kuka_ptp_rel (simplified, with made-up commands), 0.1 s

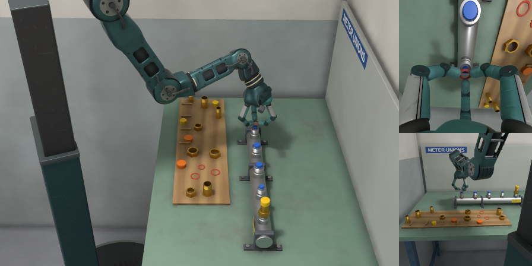R joints -3 20 85 -31 -79 -129, 537 -30 939, 0 0 -100, -66 75 0, 20, tips 0 -19 136, 15 9 136, -15 9 136. Torso joints 811. Base. Camera -158 -1288 1960, 29 75 -60, 93 -36 0

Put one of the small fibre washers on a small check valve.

PTP_REL {A1 -0.03, A2 -0.09, A3 -0.35, A4 -0.05, A5 0.35, A6 0.26}
GRIP(4.4)
